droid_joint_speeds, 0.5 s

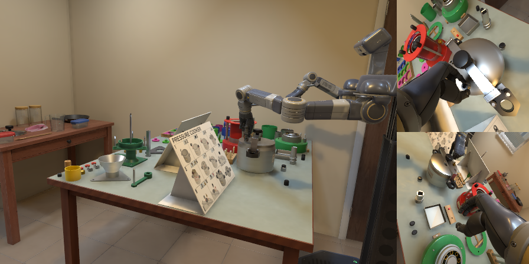R joints 97 90 -63 108 113 -81 -22, 370 -341 290, 0 0 -100, 79 62 0, 25, tips 15 27 124, 23 67 126, 6 67 125, -10 40 66, -21 39 59. L joints 15 88 -78 50 100 -87 -62, 581 63 179, 5 25 -97, 13 96 26, 9, tips 17 -30 124, 16 -62 126, 7 -45 63, -10 -42 56, -22 -41 51. Torso joints 561. Base. Camera 369 1457 493, 32 -92 -21, -94 -33 4

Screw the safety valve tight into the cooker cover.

[0.00, 0.01, 0.01, 0.00, 0.01, -0.01, 0.00, 0.74, 0.000, 0.000, 0.000, 0.000, 0.000, 0.000, 0.000, 0.000, 0.000, 0.000, 0.000, 0.000, 0.000, 0.000, 0.000, 0.15, 0.03, -0.10, 0.30, -0.13, 0.29, 0.94, 0.84, 0.000, 0.041, 0.010, -0.004, -0.045, 0.013, 0.000, 0.000, 0.000, 0.000, 0.002, 0.001, 0.000, 0.000, 0.000, -0.005, 0.000, 0.000, 0.000]
